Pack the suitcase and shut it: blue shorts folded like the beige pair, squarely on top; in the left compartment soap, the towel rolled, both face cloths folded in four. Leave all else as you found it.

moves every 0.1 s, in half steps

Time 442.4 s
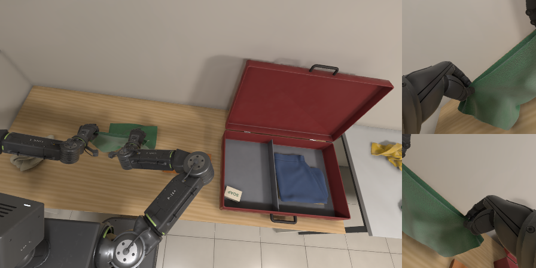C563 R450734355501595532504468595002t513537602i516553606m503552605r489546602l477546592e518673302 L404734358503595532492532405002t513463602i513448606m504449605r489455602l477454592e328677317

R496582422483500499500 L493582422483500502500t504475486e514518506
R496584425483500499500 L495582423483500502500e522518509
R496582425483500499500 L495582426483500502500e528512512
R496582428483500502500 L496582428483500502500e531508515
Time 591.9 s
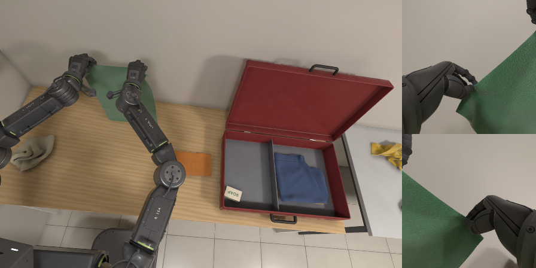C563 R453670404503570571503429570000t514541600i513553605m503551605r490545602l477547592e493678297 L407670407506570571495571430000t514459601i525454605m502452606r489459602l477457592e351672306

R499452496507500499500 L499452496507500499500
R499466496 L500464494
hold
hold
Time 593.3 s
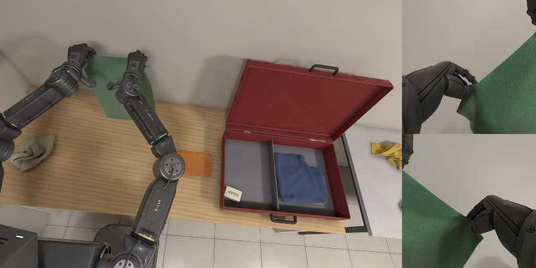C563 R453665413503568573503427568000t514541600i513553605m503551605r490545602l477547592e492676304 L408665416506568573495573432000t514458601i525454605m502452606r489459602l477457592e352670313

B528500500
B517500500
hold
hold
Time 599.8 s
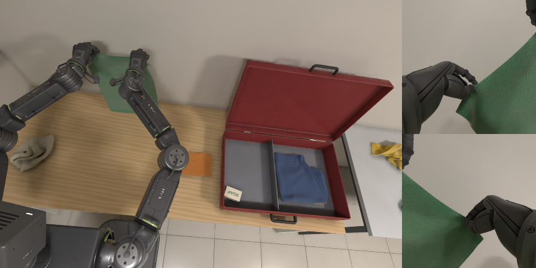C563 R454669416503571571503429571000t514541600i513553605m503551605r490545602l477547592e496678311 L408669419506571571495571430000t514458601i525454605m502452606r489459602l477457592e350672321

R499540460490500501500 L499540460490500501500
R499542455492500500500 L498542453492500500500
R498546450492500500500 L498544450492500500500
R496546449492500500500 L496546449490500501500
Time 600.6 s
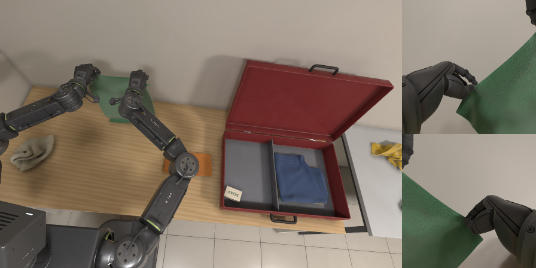C563 R453684402503577564503436577000t514541600i513553605m503551605r490545602l477547592e506686306 L408685404505577564494564423000t514458601i525454605m502452606r489459602l477457592e340678318

R497560438489500500500 L497558438489500500500
R497560438487500501500 L495560439487500501500
R497560438487500501500 L497560438487500501500
R496560436487500501500m501490496r500499500 L497562438489500502500
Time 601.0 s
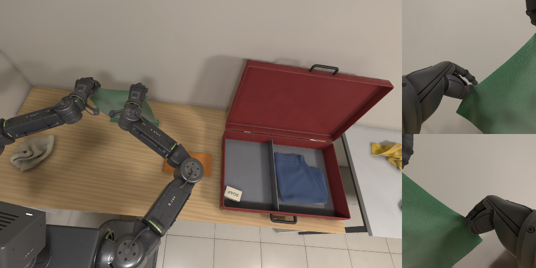C563 R452694392503581559504441581000t514541600i513553605m503551605r490545602l477547592e510690303 L407694395505581559494559420000t514458601i525454605m502452606r489459602l477457592e335682317

R497560438489500500500l500499500 L496560436490500501500
R496560436489500500500 L496560436490500501500
R497560438489500500500e521520481 L495560439489500500500
R496560436489500500500 L497560438487500501500
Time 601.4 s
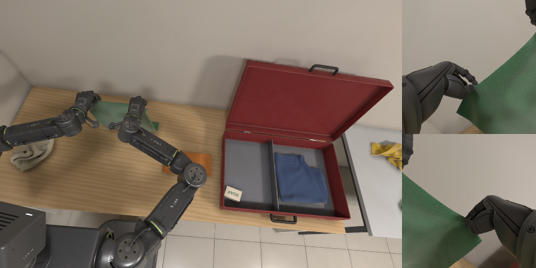C563 R451704382503584554504446584000t514541600i513553605m503551606r490544602l477546592e514695299 L406704385504584555494555417000t514458601i525454605m502452606r489459602l477457592e331687314

R497560438489500500500 L497560438487500501500e485522489
R496560436487500501500 L496560436489502502500e485516489
R497560438487500501500 L496560436489502502500
R497560438487500501500t503518490 L496560436487502501500
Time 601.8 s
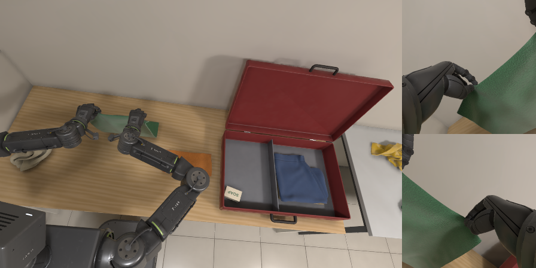C563 R451715372502587549504451587000t514541600i513553605m503551606r490544602l477546592e517699296 L406715375504587549493549413000t514458601i525454605m502452606r489459602l477457592e328690313

R496560436487498501500 L496562436487500501500
R497562435486498499500e515518481 L497562438486502502500e490504493
R496562436486498499500e515498486 L498562436486502502500e493478501
R497562438486498499500e516476494 L496560436486502502500e496458504
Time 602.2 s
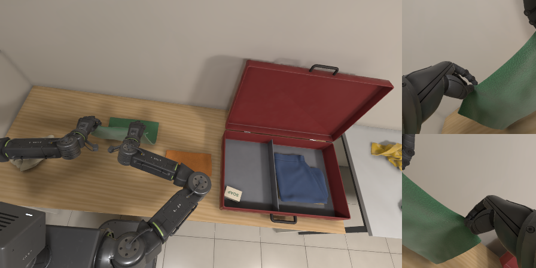C563 R450725361502590543503457590000t514541600i513553605m503551606r490544602l477546592e519702293 L405725364504590543492543410000t514458601i525455605m502452606r489459602l477457592e326692311

R498562436487500501500i504480492e516462499 L496560436487500501500e501454507
R497562435487500501500e511458503 L494560437487500501500e507454510
R497562435487500501500i502479492m501490495e507458507 L496562436487500501500e514458509
R496560436486498499500t499519489r500499500l500499500e501458510 L496562436486502502500e518460516
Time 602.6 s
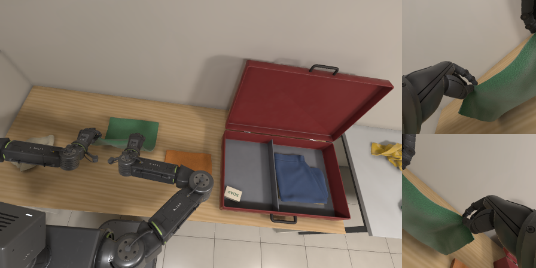C563 R450735351501593537503463593000t518542600i523552606m503545603r490544602l477546592e522696293 L404735354504593537491537408000t514458601i525455605m502452606r489459602l477457592e327685312

R497560438486498499500e498460513 L496562436486502502500e524464514
R497560438486498499500i492482493m501496499e489458518 L496560436486502502500e529466514
R498562436486498499500e485462519 L496560436486500502500e536468516
R498562436486498499500e479462525 L496560436486500502500e542474522
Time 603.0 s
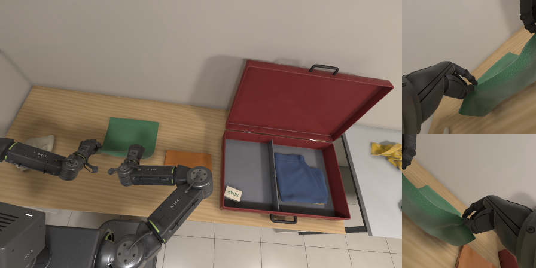C563 R449745341501595530502470595000t516542600i521550606m504544603r490543602l477545592e521690295 L404745344503595530490530405000t514458601i525455605m502452606r489459602l477457592e331679315

R497562435486498499500t501518489i495481491r500499500l500499500e472468529 L496562436486500502500e546478523
R496560436486500499500m500496498e465468533 L496562436486502502500e552480521
R495558439486500499500e459472532 L495558439487502501500e552486518
R498540456e468478524 L498540456e539490513
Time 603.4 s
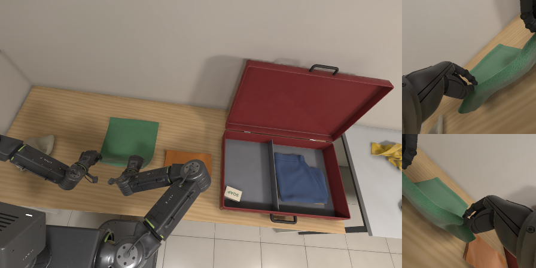C563 R448756331500597523501477597000t516543600i521550606m503544603r490542602l477544592e516685300 L403756334503597523489523403000t514458601i525455605m502452606r489459602l477457592e339676318

Re481486515 L498522474e527494508
Le514496503
hold
L499498499499500501500
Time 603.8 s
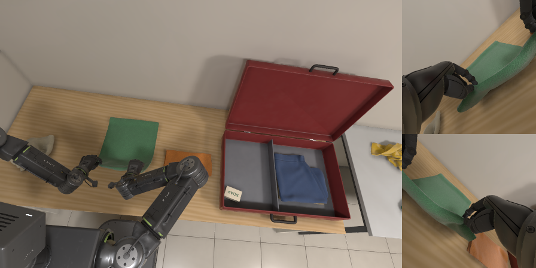C563 R448758328500598521501479598000t516543600i521550606m503544603r490542602l477544592e513683302 L403759331503598521489522403000t514458601i525455605m502452606r489459602l477457592e342676319

hold
hold
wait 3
R500500500 L500500500
R500500503 L501500504 B497500500
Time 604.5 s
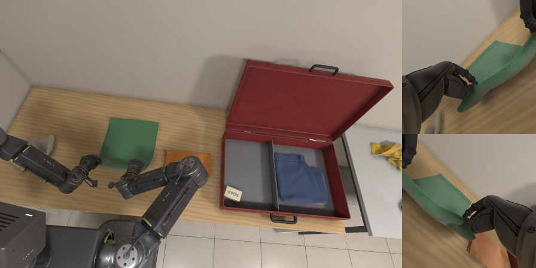C563 R448758328501598521501479598000t516543600i521550606m503544603r490542602l477544592e513683302 L403759331502598521488521403000t514458601i525455605m502452606r489459602l477457592e342675319

R501500510 L501500510 B494500500
R501498516 L501498516 B491500500
R501496521 L501496521 B489500500
R500498527 L500498527 B487500500
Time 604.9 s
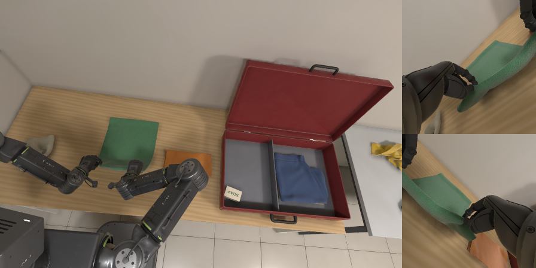C563 R448759327501598521501479598000t516543600i521550606m503544603r490542602l477544592e513683298 L403759330502598521488521403000t514458601i525455605m502452606r489459602l477457592e341675315

R500498533 L502498531 B486500500
R501498537e499492501 L503498535 B485500500
R501498537e497490503 L501498537 B485500500
R503498535e496486504 L501498537 B486500500
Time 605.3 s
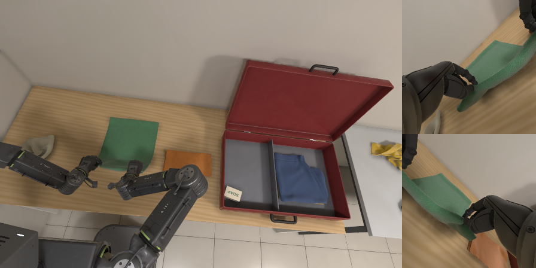C563 R448759327501598521501479598000t516543600i521550606m503544603r490542602l477544592e513682292 L403759330502598520488521403000t514458601i525455605m502452606r489459602l477457592e341674309

R501498534 L501498534 B487500500
R502498531 L502498531 B488500500
R500498524 L500498524 B490500500
R501498518 L499498517 B493500500
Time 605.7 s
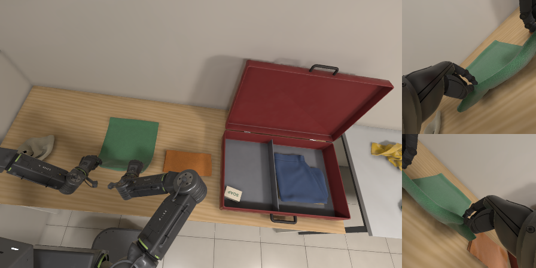C563 R448758327501598521501479598000t516543600i521550606m503544603r490542602l477544592e512680288 L403759330502598521488521403000t514458601i525455605m502452606r489459602l477457592e340674304

L501498510
R500500506 L500500506
L500500503
hold
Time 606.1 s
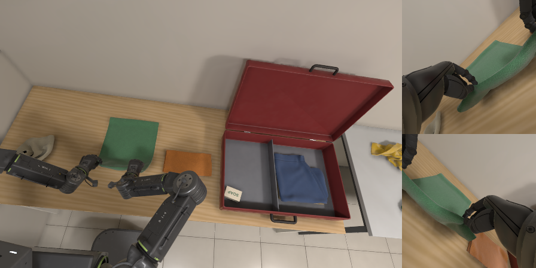C563 R448759328501598521501479598000t516543600i521550606m503544603r490542602l477544592e511680287 L403759331502598521488521403000t514458601i525455605m502452606r489459602l477457592e340674303

hold
hold
R499512482 L499512482
R498524469497498500500 L498526469497502500500
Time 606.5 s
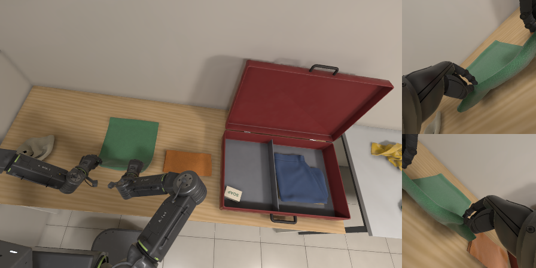C563 R448759328501598521501479598000t516543600i521550606m503544603r490542602l477544592e511681287 L403759331502598521488521403000t514458601i525455605m502452606r489459602l477457592e340674303

R498536456 L498536456
R499540452497498500500 L496538452497504500500
R498540450497498500500e497532500 L496540449497504500500e506534500
R498540450e494532500 L496540449e508534506
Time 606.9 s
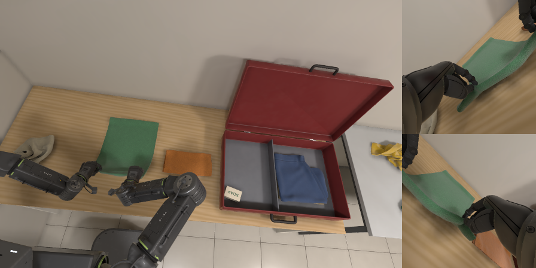C563 R448765321500598519500481598000t516543600i521550606m503544603r490542602l477544592e512686287 L402765324503598519487519403000t514458601i525455605m502452606r489459602l477457592e340679304

R498538450496498501500 L495540450497502500500e508530503
R498538450e503540492 L496538452496502501500
R498534456e511548485 L496534455
R497530459497500500500 L497528459497502500500e493538495
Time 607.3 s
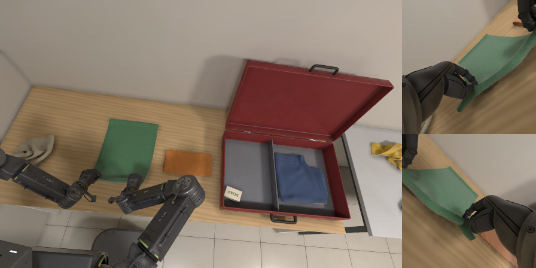C563 R447771313500598518499482598000t516543600i521550606m503544603r490542602l477544592e512692286 L402771316502598517486518403000t514458601i525455605m502452606r489459602l477457592e342685304

R499526463497500500500i495481492 L497524462497500500500e485548489
R499522463497500500500e508536485 L497522465497500500500e485544489
R497522465497500500500e512540481 L497522465497500500500
R499520466497500500500i500480491 L497522465496500501500e510522499
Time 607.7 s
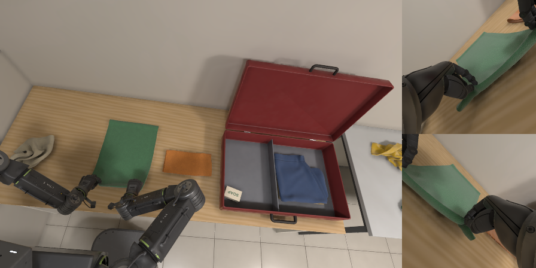C563 R447775307500599516500484599000t514543600i516551606m503544602r490542602l477544592e513698284 L401775310502599516485516402000t514458601i525455605m502452606r489459602l477457592e340692303

R497520465496500501500m501496499e494518497 L500520465e539498513
R499518466e477492519 L500518467497500500500e563474521
R500514476e474484524 L498512477e559472517
hold
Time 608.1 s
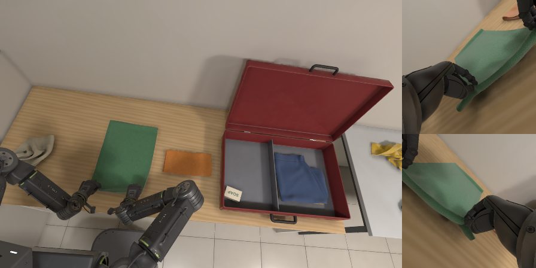C563 R447779302499599514500486599000t514543600i516551606m503544602r490542602l477544592e511699285 L401779305503599514485515402000t514458601i525455605m502452606r489459602l477457592e347690305

R500502494499500499500 L497502494499500501500
hold
hold
R499498499
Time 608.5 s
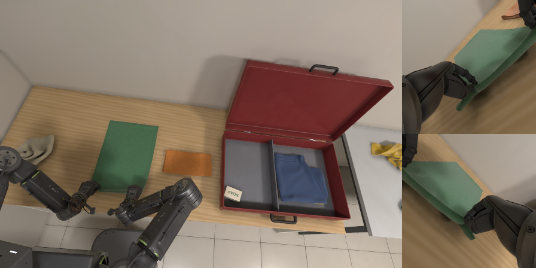C563 R447779302500599514499486599000t514543600i516551606m503544602r490542602l477544592e510699286 L401779305502599514485514402000t514458601i525455605m502452606r489459602l477457592e349689305

R498500504496500498500 L500502506496500501500
R499504514489500500500e506492497 L499504514489500502500e485492498
R499508523483500499500e510490496 L500508524481500503500e479488498
R502510528477500499500e512490495 L500510527477500502500e475488496
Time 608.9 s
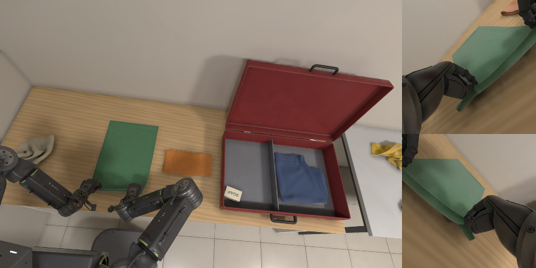C563 R447780304500600508499492600000t514543600i516551606m503544602r490542602l477544592e510698286 L401780307500600507485507401000t514458601i525455605m502452606r489459602l477457592e348688305

R502512528476500500500 L502512528476500503500e478488496
R502514528476500500500 L500512527476500503500e480490496
R500514527476500500500 L502514526476500503500e486496497
R499514525476498500500e496490504 L502514526476500503500e487498498
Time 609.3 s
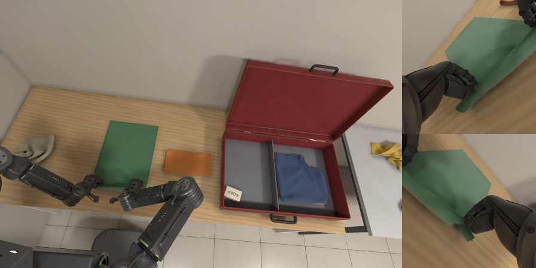C563 R447783308500600494500506600000t515543600i516551606m503544602r490542602l477544592e510696286 L401783311498600494485494401000t514458601i525455605m502452606r489459602l477457592e345687305

R500512524479500501500e499498501 L503514524479500501500e489502497
R502512523484500501500e500508497 L502512523486500499500e490508495
R502514520e499510499 L501512521492500500500e490514495
R501512521494500500500e496508501 L499512520e490518495
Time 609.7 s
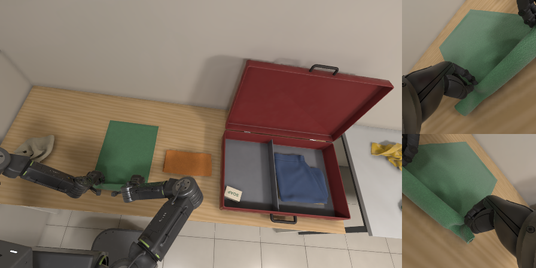C563 R447785312500599485499515599000t515543600i516551606m503544602r490542602l477544592e510696286 L402785315498599485485485402000t514458601i525455605m502452606r489459602l477457592e343688304

R499512520 L502512520496500501500e493520495
R499512520497500500500 L501512518e493520495
R501512518497500500500 L501512518497500500500e496520496
R501512518500500500500 L501512518e492522494
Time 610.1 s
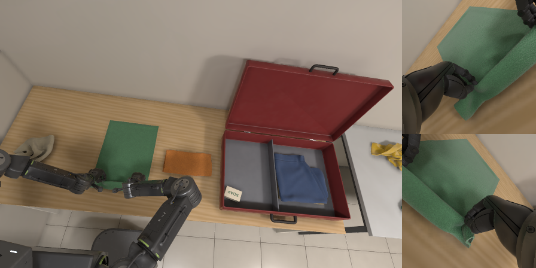C563 R447787315500599483499517599000t515543600i516551606m503544602r490542602l477544592e509697286 L402787318497599483485483403000t514458601i525455605m502452606r489459602l477457592e342691303

R502512517 L501512518501500499500e495524494
R502512517503500500500 L501512518504500499500e493526493
R501512518506500500500 L501512518e493526493
R501510518 L499512517506500500500e493526493
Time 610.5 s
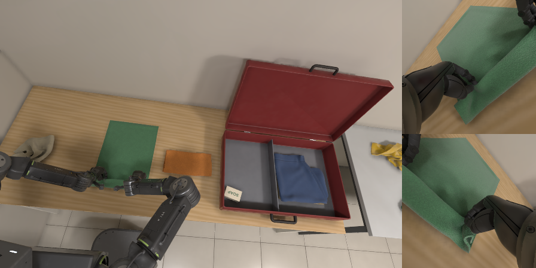C563 R448789319500599485499515599000t515543600i516551606m503544602r490542602l477544592e508698287 L402789322498599485485484402000t514458601i525455605m502452606r489459602l477457592e340694302

R499508514 L499510514504500499500e495520494
R500506508503500500500 Le496514496
R500502503
hold
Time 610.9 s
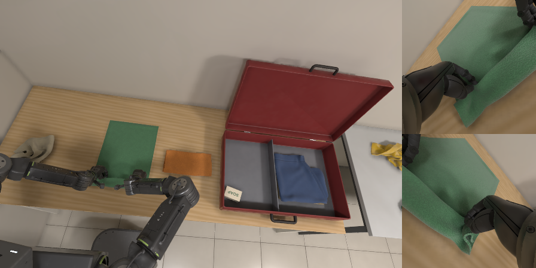C563 R448790320500599486499514599000t515543600i516551606m503544602r490542602l477544592e507699287 L402790323498599486485486402000t514458601i525455605m502452606r489459602l477457592e340697301

hold
R500500500506500500500t502517490 L500500500506500500500t503479488
R499500501510500499500t501510495i501485494m501499500r500503500l500502500 L501500501510500499500t502487493i492510495m502507496r500497500l500498500e493518493
R500500503514500501500t499495502i501494498m500505502r500507500l499507500 L503500503514500498500t500503500i493500498m502501498r500493500l500494500
R500498503517500501500t498484504i501501499m500508502l500507500 L501498504517500498500t499515503i494495500m501496499r500489501l500489500e484530485
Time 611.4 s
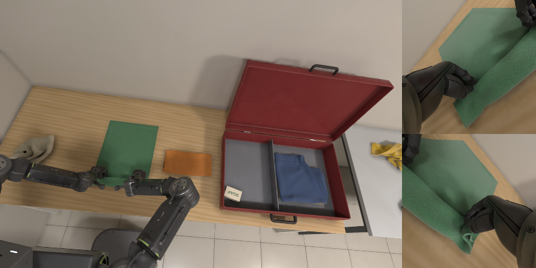C563 R448790321500600490499510600000t516543600i518552606m503544603r490545602l477546592e507700287 L403790324499599490485490402000t512458601i521452605m503451605r489457602l477455592e339699301

R500498503517500501500t497482505m500509503r500507500l499508500 L500500503517500498500t500518504i497495500m501495500r500493500l500491500
R497498503517500501500t496481505i499497498r500504500l501504500 L500498503519500497500t501518505i497498500m501498500r500495500l500495500
R498498504517500501500t496480503i500504500m500510502r500508500l500506500 L500498503517500498500t501515502i498494500m501494500r500493500l500493500
R498498504517500501500t498480500i500509500m500509500r500508500l500510500 L501498504517500498500t500513500i500491500m500492500r500489500l500492500
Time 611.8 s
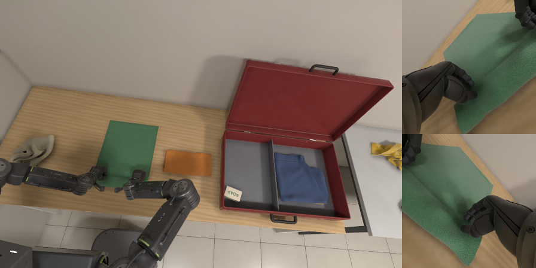C563 R448790322500600500499500600016t512524605i518552605m503554606r490552602l477554592e508702285 L403790325500600500485500401016t513476605i517447605m504447605r489448602l477446592e337703299

R500498503516500499500t498482499r500508500l500508500 L501498504516500496500t500511499r500491500l500492500
R500498503516500499500r500506500l500506500 L501498504516500496500t500508499l500495500
R500496503514500501500t500494499r500503500 L500496503516500496500t500505500
R500496503515500502500t501499500 L500496503514500498500
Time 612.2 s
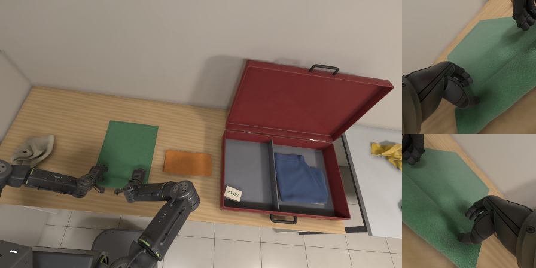C563 R448790323500600508499492600040t511508604i518561605m503561605r490561602l477562592e509704284 L403790326502600508485509402034t513486604i518439605m503440605r489439602l477438592e336705298

R500496503517500501500t501502500 L500496503516500499500t500501500
R500496503517500501500t501502500m500499500 L500494503516500499500t500501500i500498500m500498500r500498500l500497500
R500492503513500499500t502513499i500495499m500496499r500495500l500495500e499500501 L501494501513500499500
R500492503508500500500t501507501i500502500m500502500r500502500l500502500 L501492501509500498500t500499500m500498500
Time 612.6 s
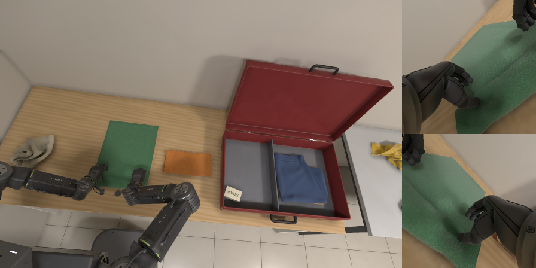C563 R448789324500599517499483599037t512510604i518560605m503560605r490560602l477562592e509706283 L403789327502599516485517403037t513488604i518438605m503438605r489438602l477436592e336707297

R500488503506500500500t501509500i500497500m500498500r500498500l500498500 L500490500506500497500e503494503
R500486500t500501501i500504501m500504501r500504500l500505500 L500486500504500499500t500497500e500492503
R500484497504500499500m500502500 L499484499506500500500e500492503
R500482497506500500500 L500482497506500500500
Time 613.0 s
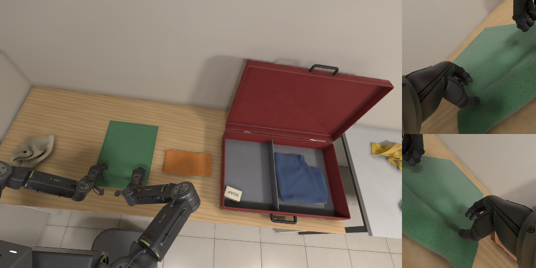C563 R448787325500598519499481598032t513517604i518561605m503562606r489561602l477564592e509705284 L403787328503598519485520403035t513486604i518437605m503437605r489437602l477435592e336706297

R500480494506500500500t500499500 L500480494
R499476493506500500500 L500476492504500499500t500499500
R498476486506500500500 L499476487507500499500
R497476481506500500500 L499476482
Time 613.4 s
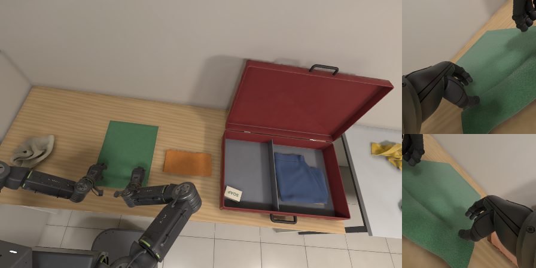C563 R448784324500597522499478597034t513516604i518562606m503562605r489563602l477565592e510704283 L403784327503597522485522404034t513485604i518437605m503437605r489437602l477435592e335705297

R494480476506500500500 L502480476507500499500
R494484473506498500500 L504484472
R491488470 L506488468504502499500
R490492466504498499500 L506492465504502499500
